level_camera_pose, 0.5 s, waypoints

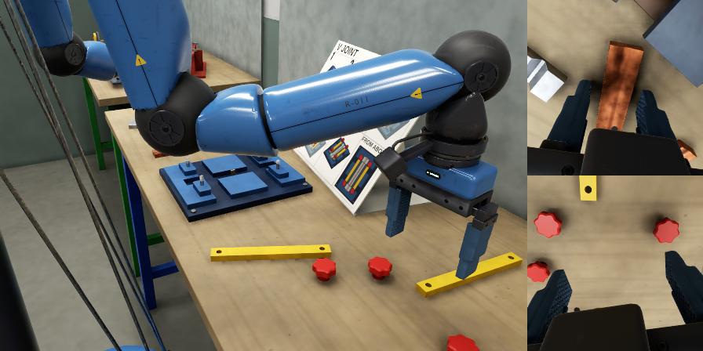R 213 322 441, 0 100 0, 59 0 -81, 94. L -236 435 1139, 0 100 0, 83 0 -56, 46. Base. Camera 1303, 0 45 89, 100 -1 0
R553581360500600500559500419094 L441609535500600500583500444046 B500500500

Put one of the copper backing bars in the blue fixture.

R553580360 L441610535500600500583500444006
